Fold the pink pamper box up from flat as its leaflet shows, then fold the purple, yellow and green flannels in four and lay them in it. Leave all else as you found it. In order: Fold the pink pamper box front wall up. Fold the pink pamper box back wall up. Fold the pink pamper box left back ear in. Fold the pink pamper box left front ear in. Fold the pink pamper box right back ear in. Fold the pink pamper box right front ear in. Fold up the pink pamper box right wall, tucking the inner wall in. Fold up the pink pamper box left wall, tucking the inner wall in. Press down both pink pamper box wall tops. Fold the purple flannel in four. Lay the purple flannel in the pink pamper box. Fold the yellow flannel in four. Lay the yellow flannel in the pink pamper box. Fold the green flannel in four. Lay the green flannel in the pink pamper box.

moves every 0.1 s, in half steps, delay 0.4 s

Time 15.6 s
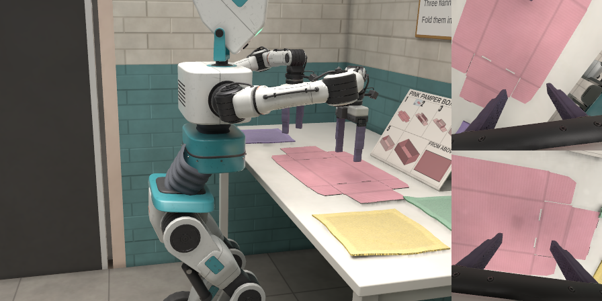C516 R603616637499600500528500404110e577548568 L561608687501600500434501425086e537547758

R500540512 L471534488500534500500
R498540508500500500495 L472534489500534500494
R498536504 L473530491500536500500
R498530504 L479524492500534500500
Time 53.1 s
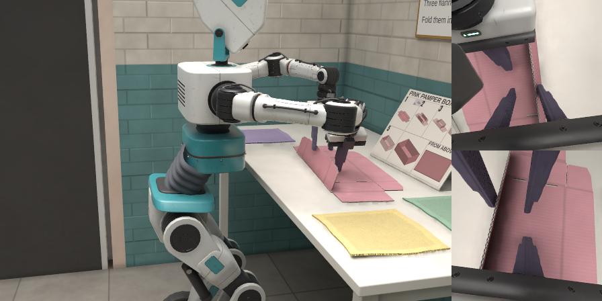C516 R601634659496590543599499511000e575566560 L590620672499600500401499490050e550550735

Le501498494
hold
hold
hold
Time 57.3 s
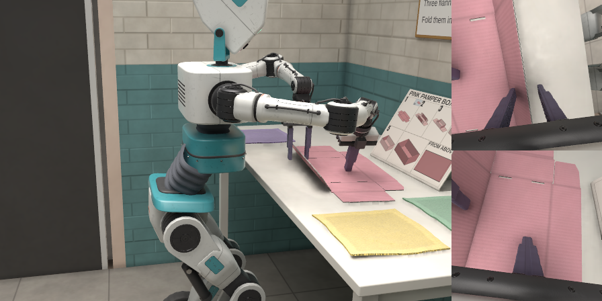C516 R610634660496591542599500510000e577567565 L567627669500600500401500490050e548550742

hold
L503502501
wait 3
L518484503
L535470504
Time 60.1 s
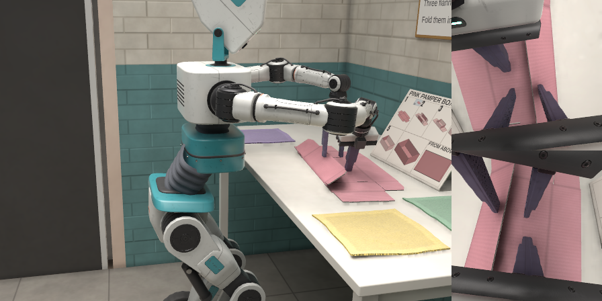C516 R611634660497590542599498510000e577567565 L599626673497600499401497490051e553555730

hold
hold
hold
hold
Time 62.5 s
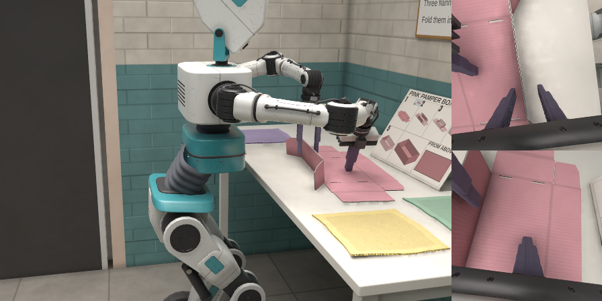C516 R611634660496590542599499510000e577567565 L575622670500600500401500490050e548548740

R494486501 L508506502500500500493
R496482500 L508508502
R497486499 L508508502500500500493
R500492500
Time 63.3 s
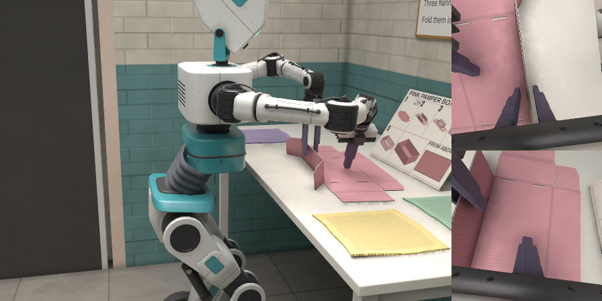C516 R609630660496591542599500510000e577566565 L578624671500600500401500490028e549550740

hold
hold
L499500498
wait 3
L500500500500500500497
hold
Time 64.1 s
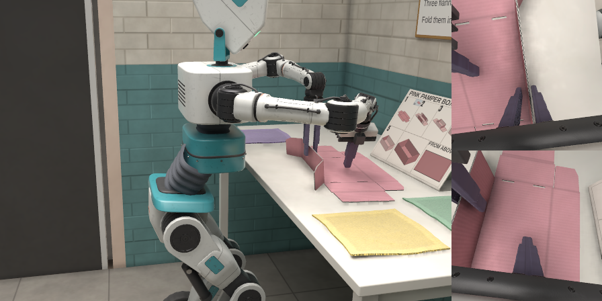C516 R609630660496591542599500510000e577566565 L578624671500600500401500490021e549550740

hold
L500500500500500500497
hold
L500500500500500500497
hold
L500500500500500500497
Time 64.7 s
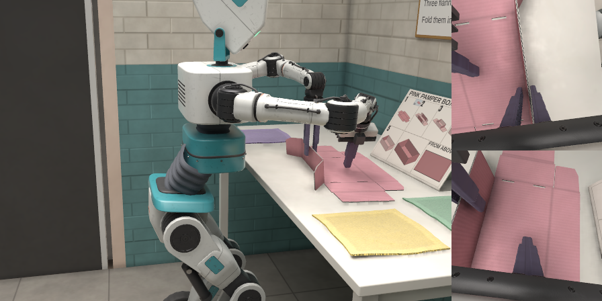C516 R609630660496591542599500510000e577566565 L578624671500600500401500490015e549550740

hold
L500502500500500500497
hold
hold
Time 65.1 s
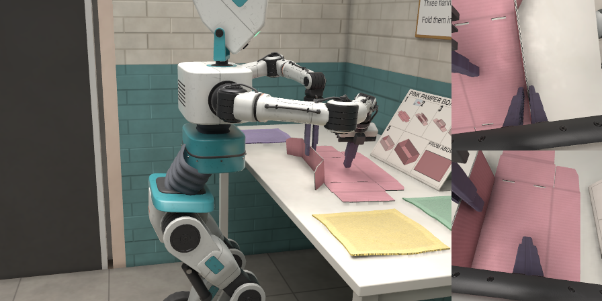C516 R609630660496591542599500510000e577566565 L578624671500600500401500490009e549550740

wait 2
R486500500 L488502500
R469500500500498500500e496494490 L477502500500498500500
R462500500500496500500e495492489 L469500500500496500500
R458500501500496500500e494496487 L468500499501496502500
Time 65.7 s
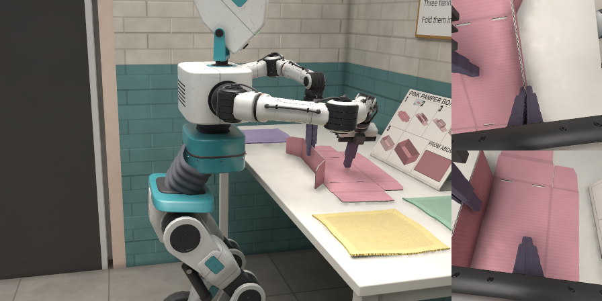C516 R609630660496591542599500510000e577566565 L578624671500600500401500490003e549550740

R455500500500496500500e494496487 L466500498501496502500
R452500499500496500500 L462500500501496502500
R449498501501496502500 L462500500498496501500e494490509
R446500501501496502500 L461500498
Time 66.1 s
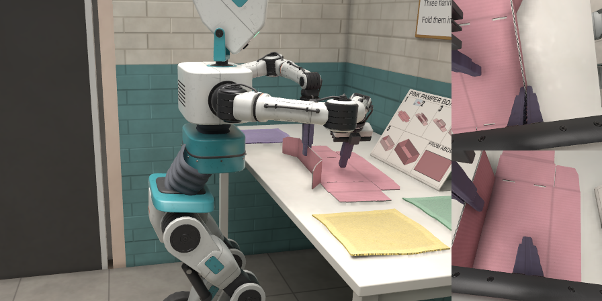C516 R603630660495591542599500512000e576565562 L573624671501600500401501488003e548549742

R448500500500496500500 L458500498501496502500
R446502501498496501500 L458500498501496502500
R445502499498496501500 L460500499500496500500
R447500498500496500500 L460500499
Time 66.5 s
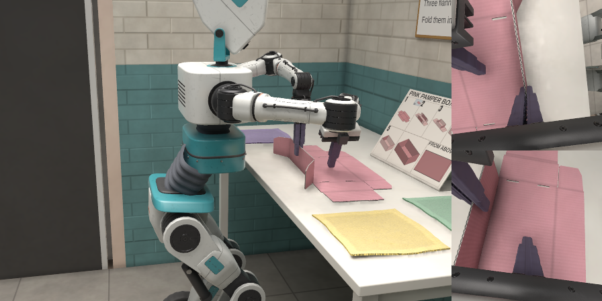C516 R592630660494591542599500515000e575564559 L565624671500600500401500485003e546547743

R448500500501496502500 L458500498499498503500
R451500500501496502500e499494498 L463500497499496503500
R453500501500496500500 L466500498
R458500501500496500500 L467500500500496500500
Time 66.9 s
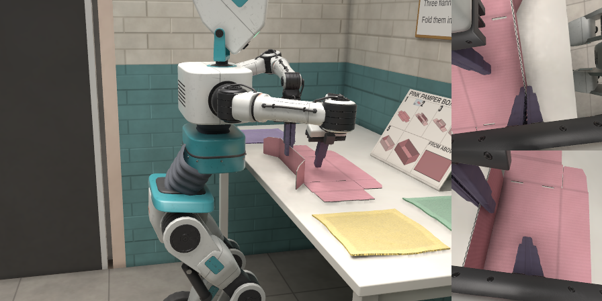C516 R580630659493591541598500518000e574564557 L556624670501600500402501482003e546546744

R462500500498496501500 L471500499
R469500500500496500500 L476500499500498500500
R482500502 L486500500
R493500500
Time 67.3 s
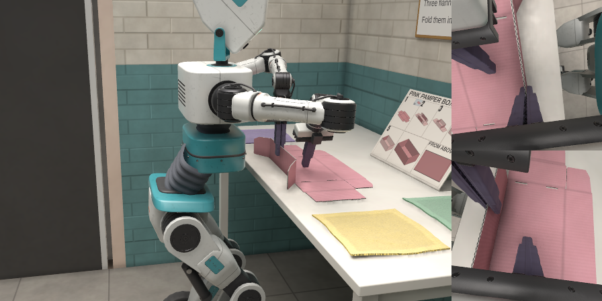C516 R570630659492591542598499520000e573563556 L548624670500600500402500480003e546546744

L500500500
hold
R500502500
R498510501
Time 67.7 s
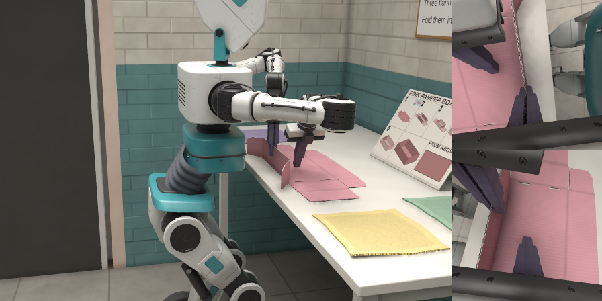C516 R564630659491591541598499522000e573563556 L543624670501600500402501478003e546545744

R497518499
R497522499
R497520499
R498512501
hold
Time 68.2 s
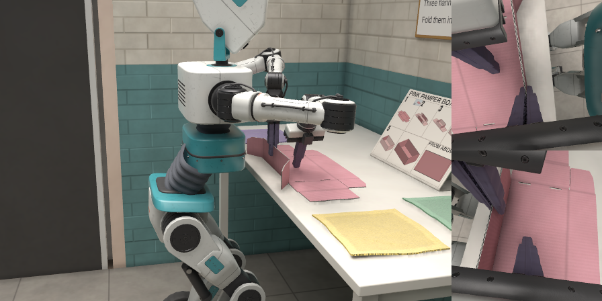C516 R563631659491591541597500522000e574564557 L543624670501600500402501478003e546545744

hold
L500500500499498503517
hold
L500500500500500500500
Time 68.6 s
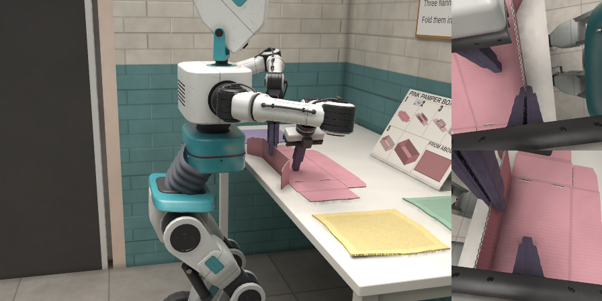C516 R563634659491590542597499522000e573565556 L543624670501600500402501478003e546545744

hold
hold
hold
L500492500
L500476500
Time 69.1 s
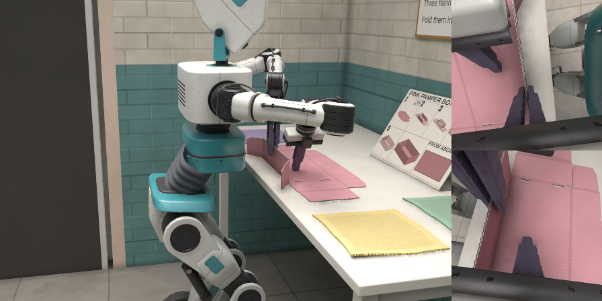C516 R563634659491591542597499522000e573565556 L543624670500600500402500478020e546545744

L503462501
L503456501e490476504
L509458504501500502514e489474505
L522462505
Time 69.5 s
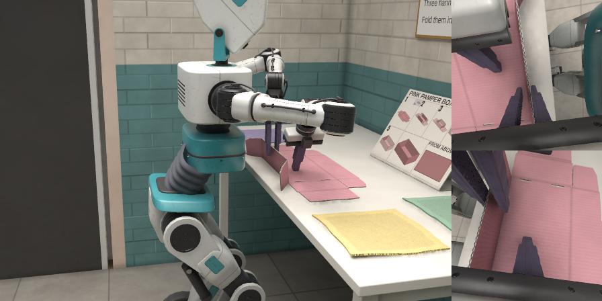C516 R563634659491591542597499522000e573565556 L543622670500600500403500478020e545544744

L539472509500500500526
L551490510
L558504513500500500538
L560512512
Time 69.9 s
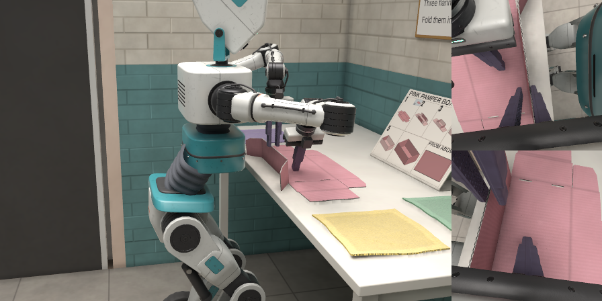C516 R563634659491591542597499522000e573566556 L544614670500600500403500478020e544540744

L561512514500500500512
L562512513
L563514514500500500513e504512500
L563514514e506508494
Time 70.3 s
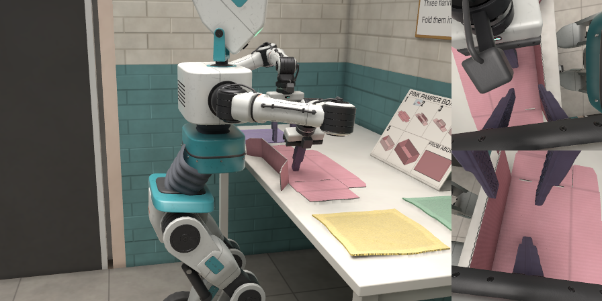C516 R563634659491591542597499522000e573566556 L554611672500600500403500478059e543541746

L562514513499500498510e506510494
L562514513
L563512514
L562514513
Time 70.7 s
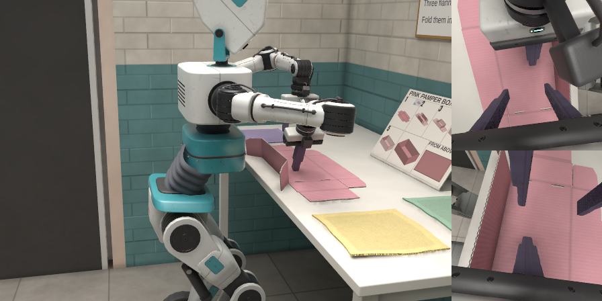C516 R563634659491591542597499522000e573566556 L568614675499600500402499478084e544544746

L557520512
L552526512
L541536509
L527546505
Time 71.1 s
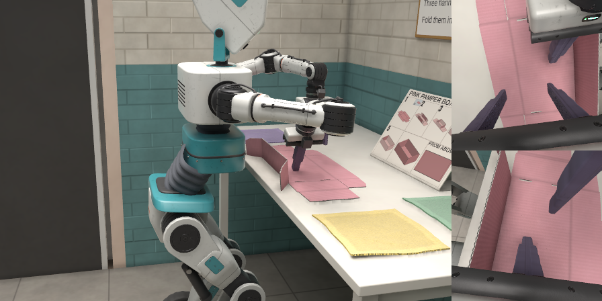C516 R563634659491591542597499522000e573566556 L582617678499600500402499478094e546547744

L514548503e506518494
L506546501e503516498
L501546502e503516498
L500542500e503520498
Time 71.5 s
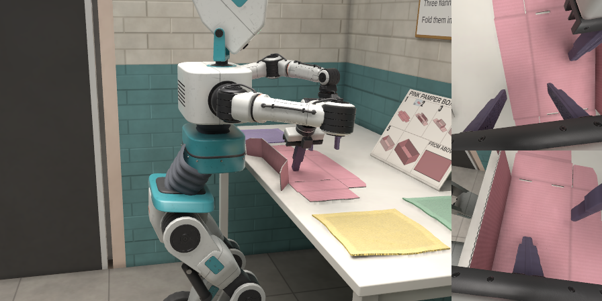C516 R563634659491591542597499522000e573566556 L593622681499600500402499478094e548552741

L500530500
hold
R500512500499500503500 L500514500
hold
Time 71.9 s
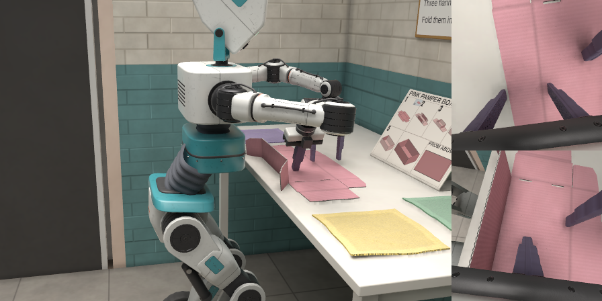C516 R563634659491591542597499522000e573565556 L594634681500600500402499478094e549557740

hold
L500514500502500499500
L500516500501500502495
hold
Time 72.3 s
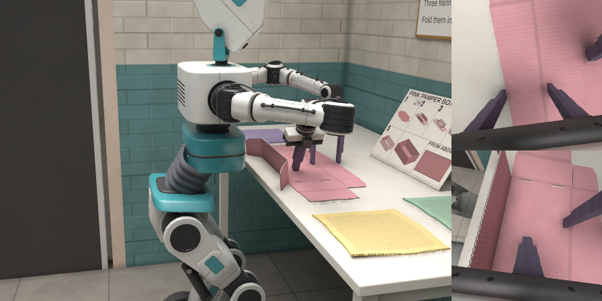C516 R563634659491590542597499522000e573565556 L594635681499600499402499478094e550558740

hold
hold
hold
L500516500499500498495
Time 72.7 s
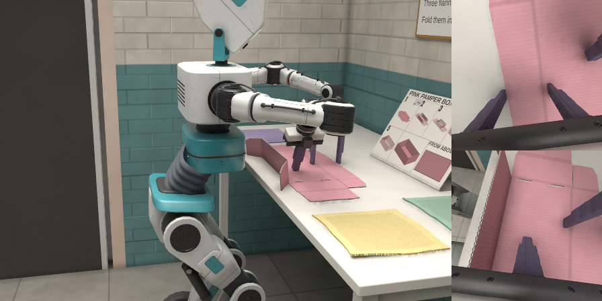C516 R563634659491590542597500522000e573566556 L594635681497600500402497478094e550558740

hold
L497516499502500499500
L497516499502500499495
hold
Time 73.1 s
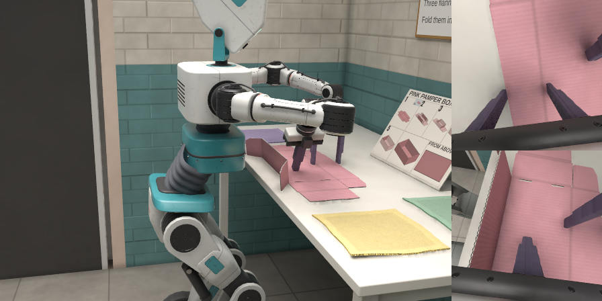C516 R563634659491590542597500522000e573566556 L595635681497600499402497478091e550558740

hold
hold
L496514498500500500495
hold
